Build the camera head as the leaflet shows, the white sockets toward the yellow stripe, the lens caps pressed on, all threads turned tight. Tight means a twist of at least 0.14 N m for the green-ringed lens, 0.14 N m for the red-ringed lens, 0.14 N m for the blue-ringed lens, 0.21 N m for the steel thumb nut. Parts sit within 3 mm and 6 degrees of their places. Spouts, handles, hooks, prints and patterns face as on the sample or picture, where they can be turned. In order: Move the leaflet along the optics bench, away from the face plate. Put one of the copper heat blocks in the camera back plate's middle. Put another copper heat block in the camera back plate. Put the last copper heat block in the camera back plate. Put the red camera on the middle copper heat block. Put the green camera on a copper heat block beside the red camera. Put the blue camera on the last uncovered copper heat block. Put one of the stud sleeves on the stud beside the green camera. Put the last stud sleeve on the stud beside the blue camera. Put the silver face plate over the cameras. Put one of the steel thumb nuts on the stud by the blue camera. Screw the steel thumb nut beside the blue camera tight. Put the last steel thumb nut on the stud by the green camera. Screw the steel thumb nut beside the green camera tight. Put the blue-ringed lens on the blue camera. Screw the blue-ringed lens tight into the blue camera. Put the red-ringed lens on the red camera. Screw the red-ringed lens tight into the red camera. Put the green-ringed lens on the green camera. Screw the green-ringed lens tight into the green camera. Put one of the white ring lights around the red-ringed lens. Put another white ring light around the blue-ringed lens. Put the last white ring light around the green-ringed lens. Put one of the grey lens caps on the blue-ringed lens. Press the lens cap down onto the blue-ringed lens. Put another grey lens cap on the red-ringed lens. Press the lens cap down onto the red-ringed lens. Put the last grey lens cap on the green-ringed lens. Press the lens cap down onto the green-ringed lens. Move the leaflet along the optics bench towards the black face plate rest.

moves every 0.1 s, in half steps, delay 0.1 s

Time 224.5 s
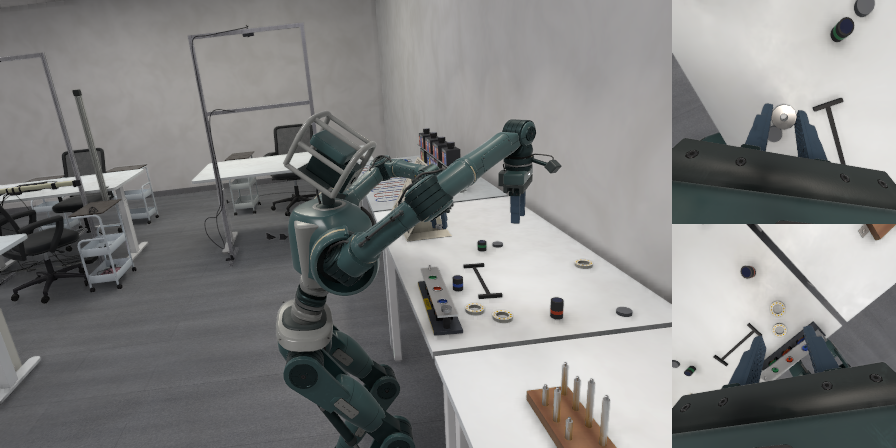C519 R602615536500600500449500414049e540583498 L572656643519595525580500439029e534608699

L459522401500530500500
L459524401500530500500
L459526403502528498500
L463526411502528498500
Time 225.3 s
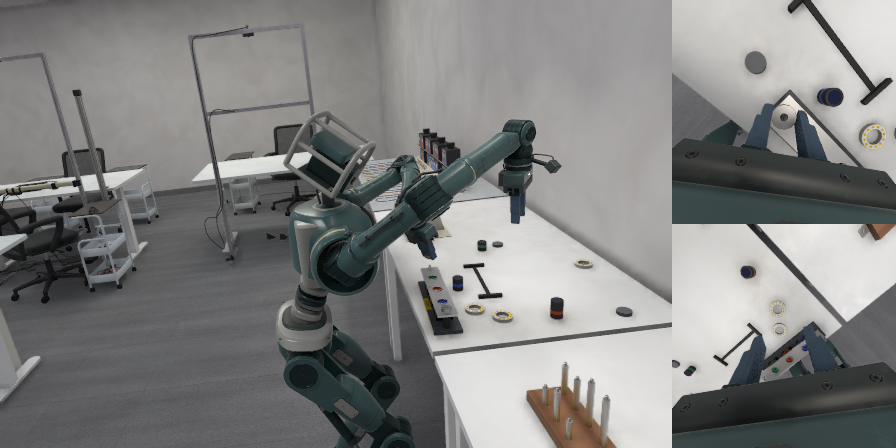C519 R602615535500600500449500414049e540583498 L558666609529594518553500415029e550605674

L499510492500504500500
hold
hold
hold
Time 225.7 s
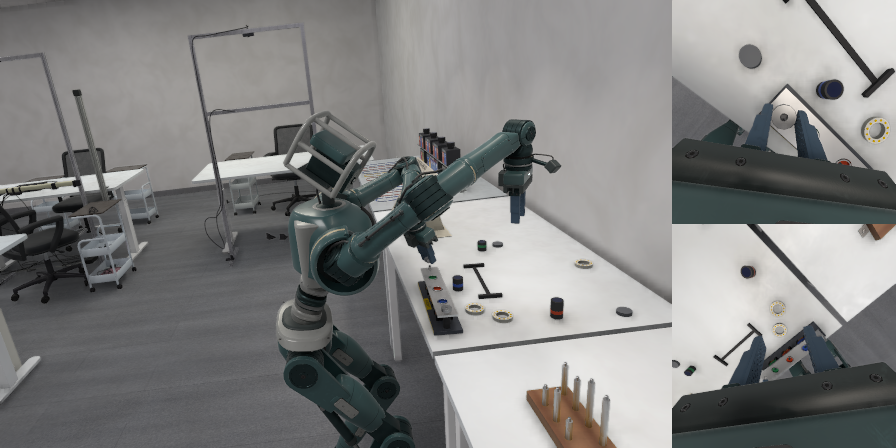C519 R602615536500600500449500414049e540583498 L557668607530594517550500414029e552606671

L500510502
L503522504
L502520502
L500512500
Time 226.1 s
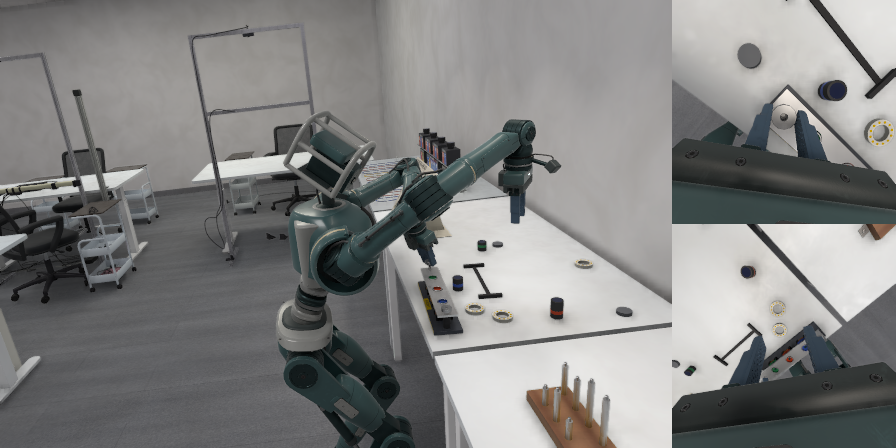C519 R602615536500600500449500414049e540583498 L558671607530594517551500414029e552608672

L500506500
hold
hold
hold
L500506500
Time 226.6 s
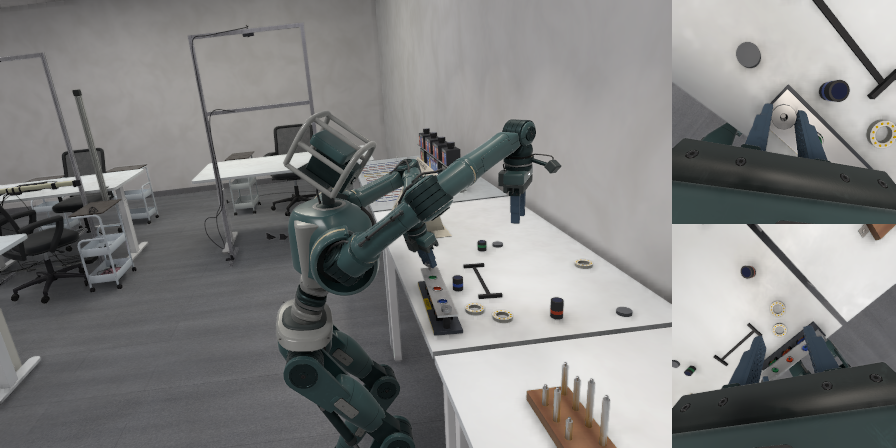C519 R602615536500600500449500414049e540583498 L558672607530594517551500414029e553609671

L500512500e500498498
L500512500
L500506500
L500504500
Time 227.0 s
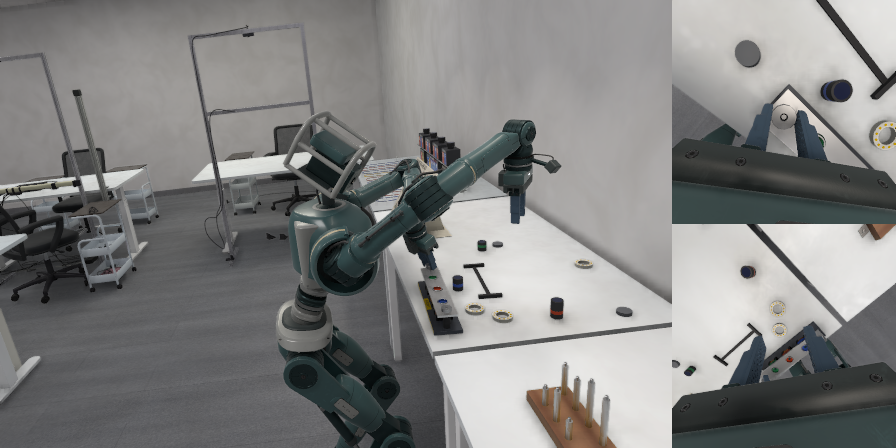C519 R602615535500600500449500414049e540583498 L558674607530594517551500414029e553609671

hold
hold
L500500500
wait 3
L500500500500500500513
hold
hold
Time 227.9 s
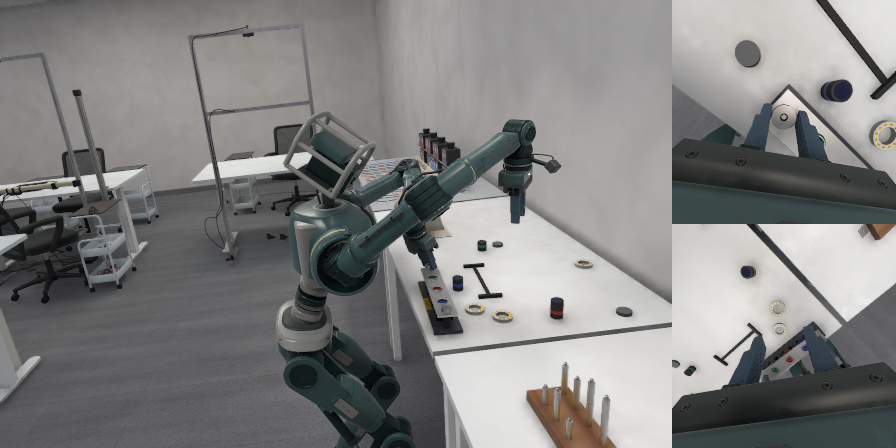C519 R602615535500600500449500414049e540583498 L558674607530594517551500414039e553609671

hold
L500500500497500505500
L500502498490500516500
L500504498486500525500
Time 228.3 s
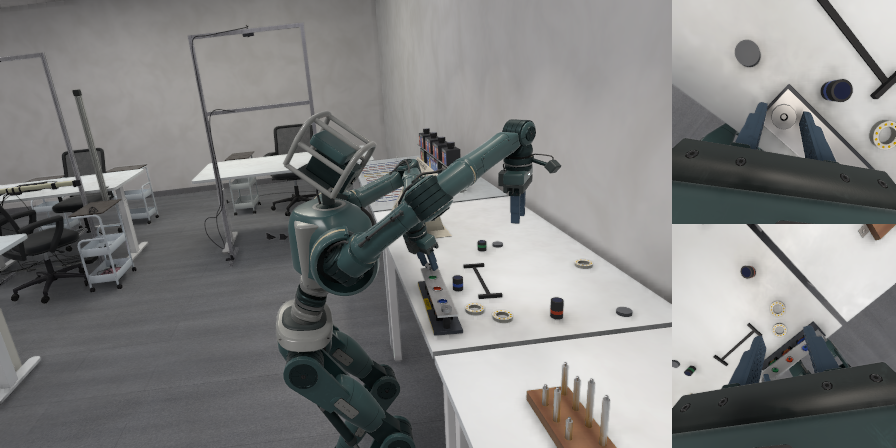C519 R602615535500600500449500414049e540583498 L558674607528594516551500414042e552609672

L500502500483500529500
L498500500482500527500
L498500498488500522500
L498498498492500515500
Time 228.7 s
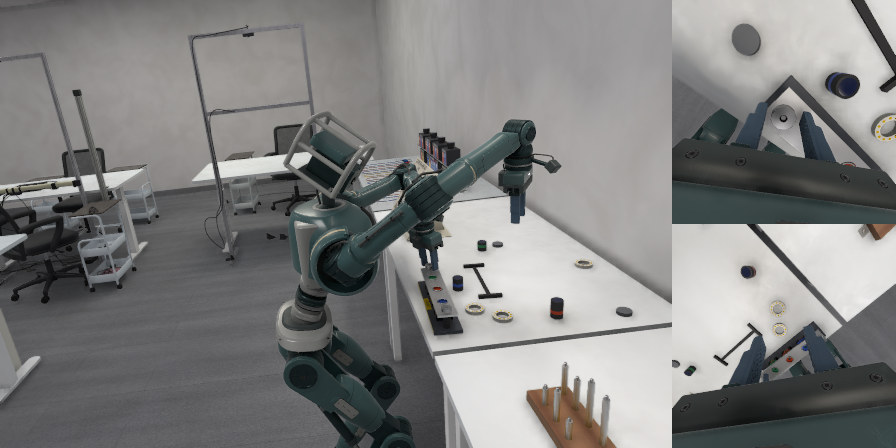C519 R602615536500600500449500414049e540583498 L557674607507600503551500414042e550616681

L500500500493500509500
L500500500497500505500
L500500500498500502500
hold
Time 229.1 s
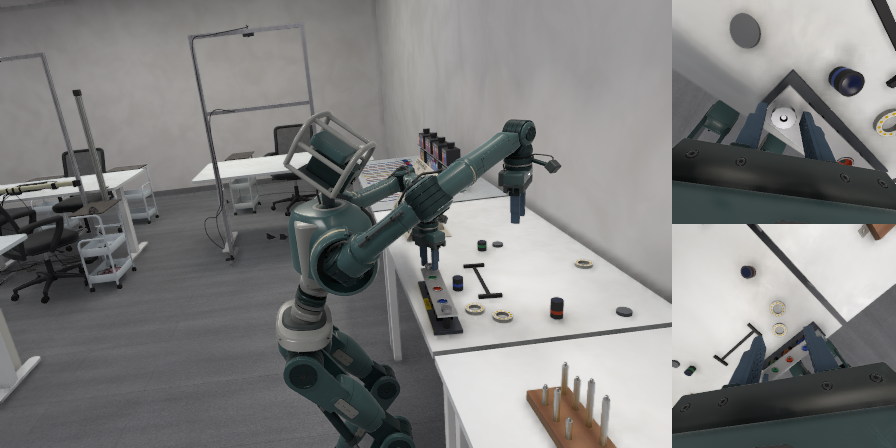C519 R602615536500600500449500414049e540583498 L557674607500600500550500414042e550617682

hold
L500498500500462500500
L500498500502424500500
L500498500502414500500
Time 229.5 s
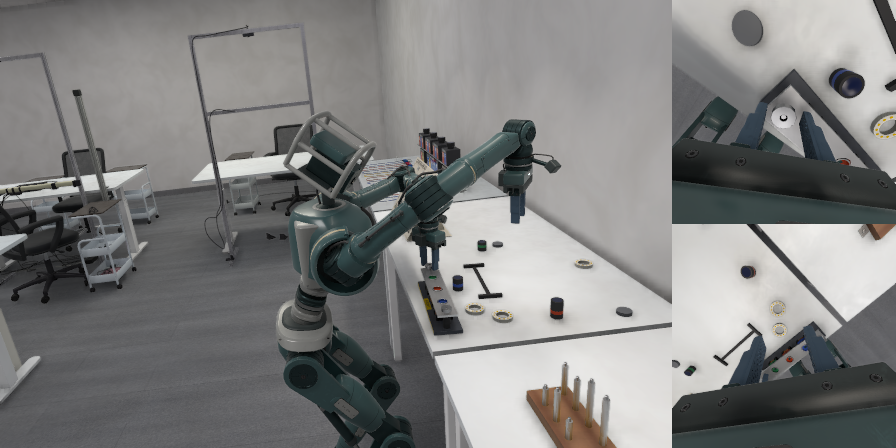C519 R602615536500600500449500414049e540583498 L557674607500600499567500425042e550616682

L500500500500418500500
L500500502500436500500
L500500502500462500480
L500500500500484500500
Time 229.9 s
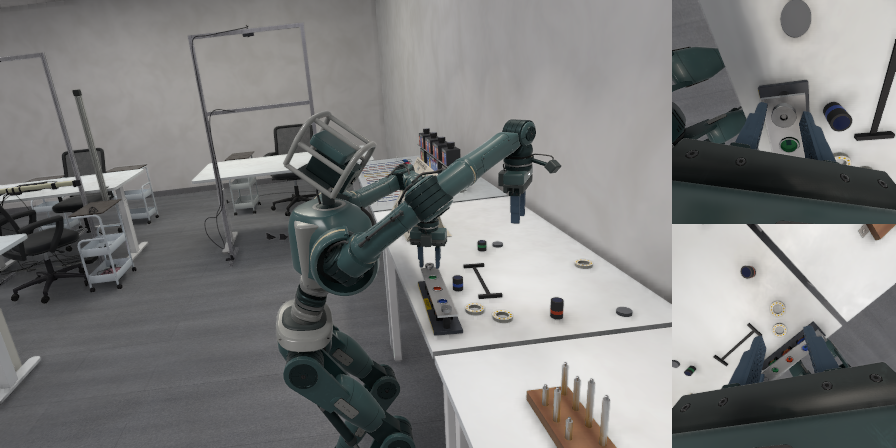C519 R602615536500600500449500414049e540583498 L557674607500600500595500470041e549615682

L500500500500506500500
L500500500500548500500e500498500
L500500500500584500500
L500500500500600500500
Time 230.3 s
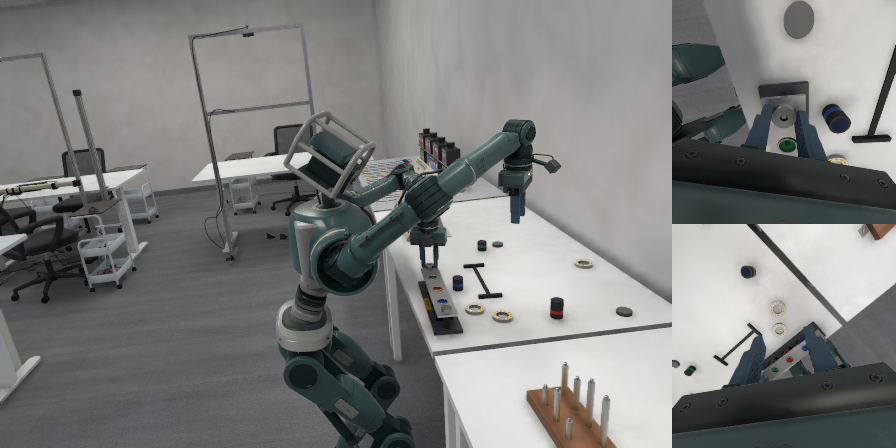C519 R602615536500600500449500414049e540583498 L557674607500600500591500459029e549615682

L500500500500604500504
L500500500498604500500
L500500500498604500500
L500500500498604500500
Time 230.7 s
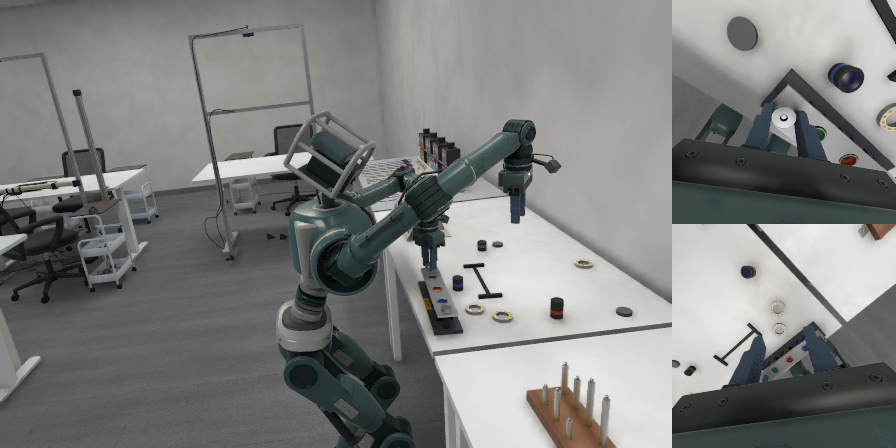C519 R602615535500600500449500414049e540583498 L557674607500600500536500407029e550618682

L500500500498604500500e500508502
L500500500498604500500
L500500500498604500500
L500500500498604500500
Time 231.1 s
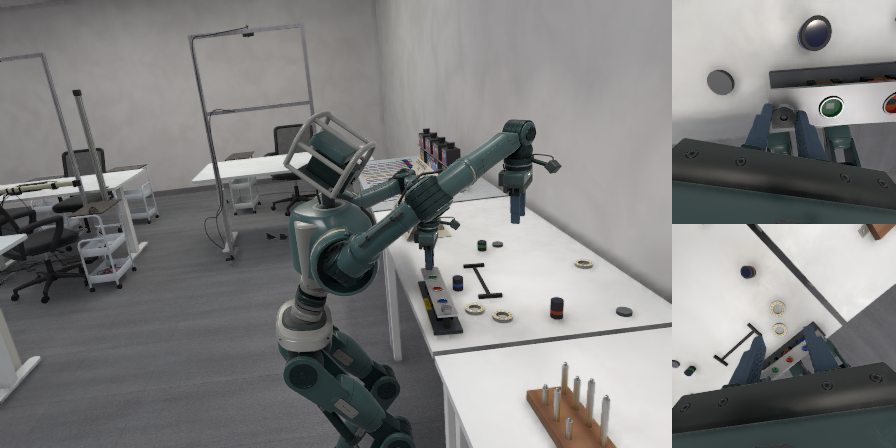C519 R602615535500600500449500414049e540583498 L557674607500600500459500409029e550620682

L500500500498604500500
L500500500498604500500
L500500500498604500500e500506500
L500500500498602500500
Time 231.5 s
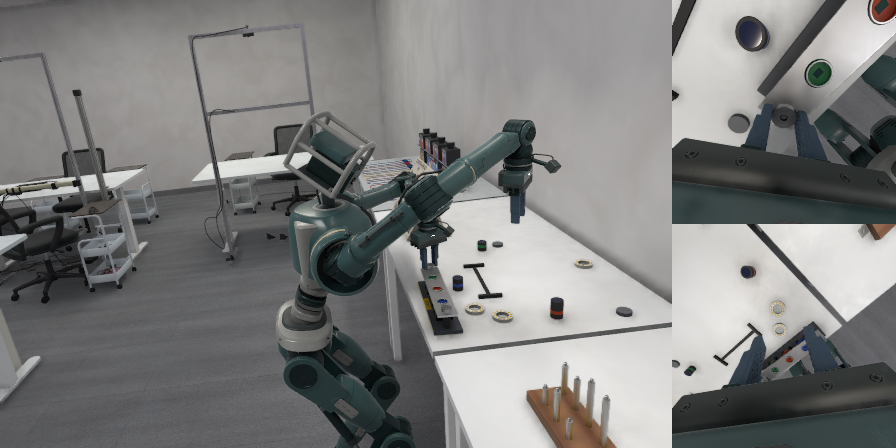C519 R602615535500600500449500414049e540583498 L557674607500600500406500465029e551623682

L500500500498602502500
L500500500500604502500
L500500500500604500500
L500500500500604500500
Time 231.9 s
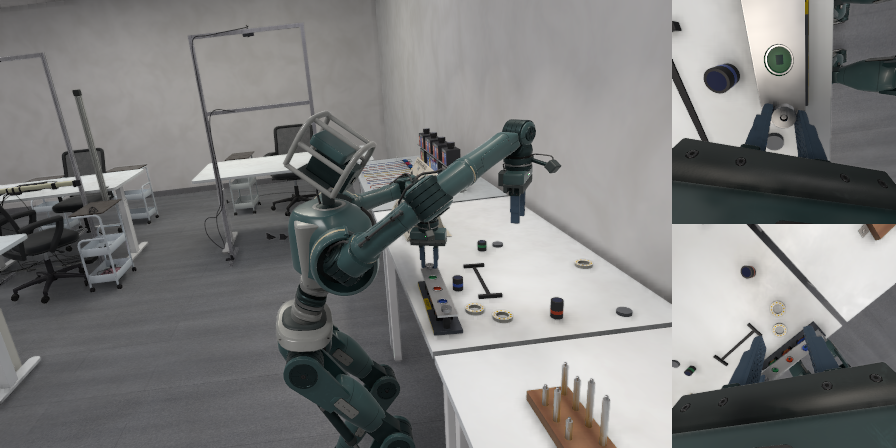C519 R602615536500600500449500414049e540583498 L557674607500600500409500542029e551625682

L502500500500604500500e500502502
L502500500498604500500
L502500500498604500500
L502500500500604500500
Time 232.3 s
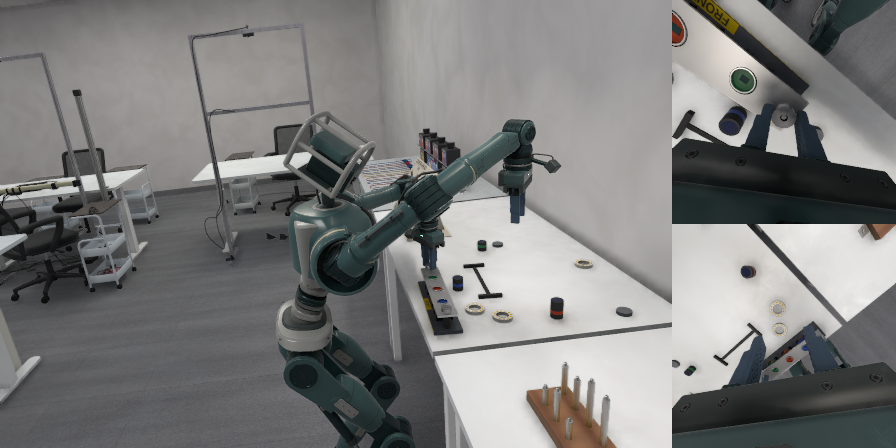C519 R602615536500600500449500414049e540583498 L557674607500600500466500594029e551627682

L502500500500604500500
L502500500498604500500
L502500500498604500500
L502500500498604500500
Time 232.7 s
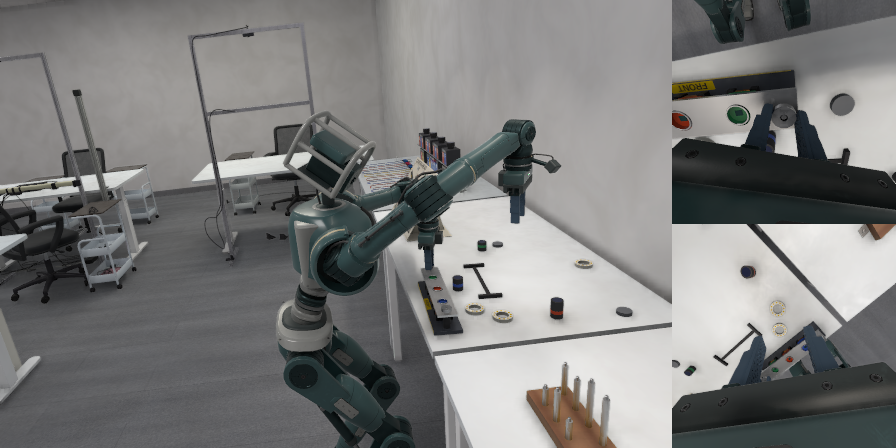C519 R602615536500600500449500414049e540583498 L557674607500600500552500585029e552630682

L502500500498596500500e500500498
L502500500498560500500
hold
hold
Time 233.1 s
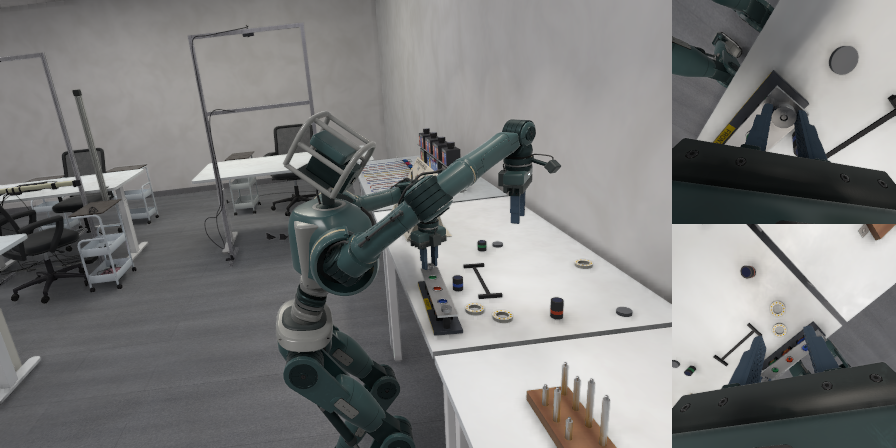C519 R602615535500600500449500414049e540583498 L557674607500600500590500544029e552630682

hold
L500500500500454500510
L500500500500408500509
L500500500500392500500
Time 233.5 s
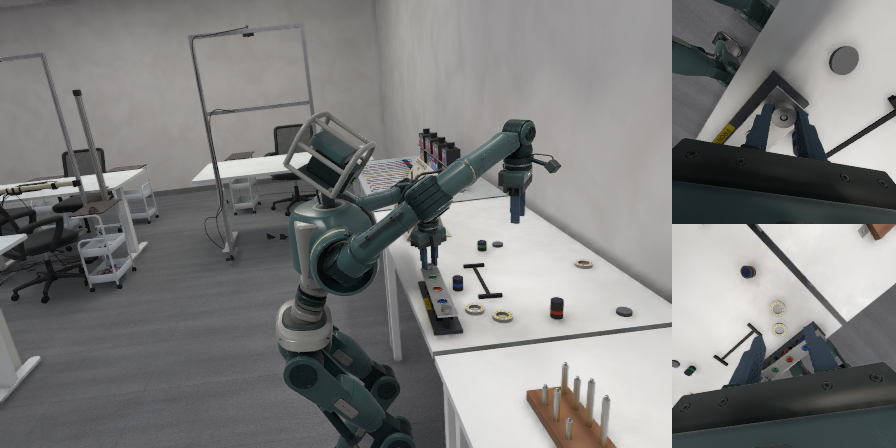C519 R602615535500600500449500414049e540583498 L557674607500600500577500564034e552629682

L500500500500390500500
L500500500500390500500
L500500500500392500500e498484500
L500500500500392500500
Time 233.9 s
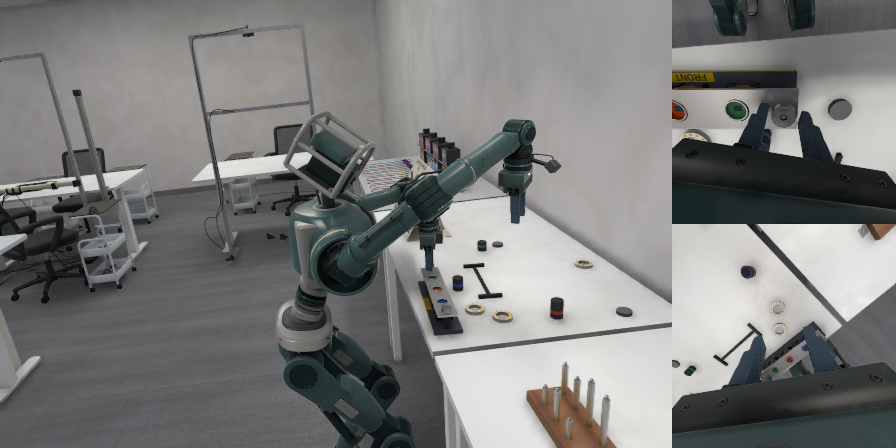C519 R602615536500600500449500414049e540583498 L557674607500600500515500599038e551629682

L500500500500392500500
L498500500500392500500
L498500500502392500500
L500500500502392502500
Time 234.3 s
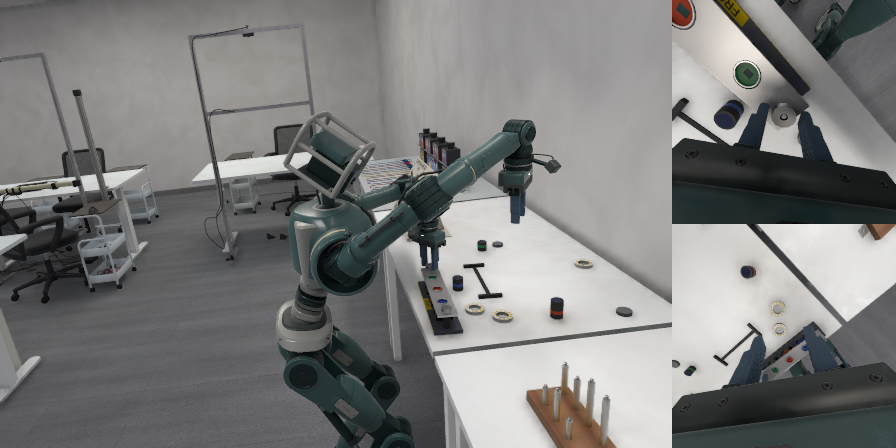C519 R602615536500600500449500414049e540583498 L557674607500600499437501578038e551626682

L500500498500392500500
L500500500500392500500
L500500500500392500500e498488500
L500500500500390500500
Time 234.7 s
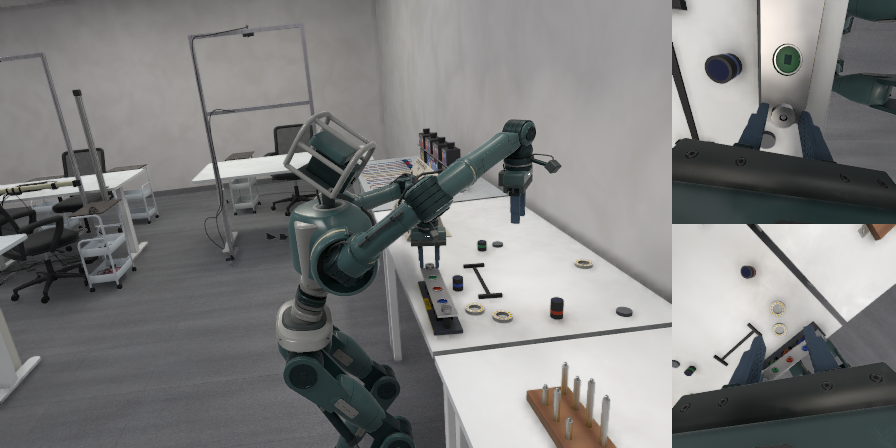C519 R602615536500600500449500414049e540583498 L557674607500600500400500507038e551625682

L500500500502390500500
L500500500502392500500
L500500500500392500500e496484503
L500500500500392500500
